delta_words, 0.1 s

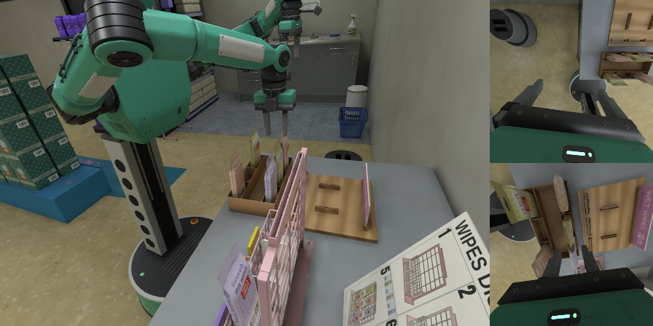R 67 325 722, 2 100 -2, 94 -2 -33, 40. L 159 169 1045, 0 100 0, -49 0 -87, 110. Base. Camera 562, -5 51 86, 100 9 0

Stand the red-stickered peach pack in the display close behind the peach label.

R right 16 down 1 away 53 tipaway 0 L right 0 B500500500
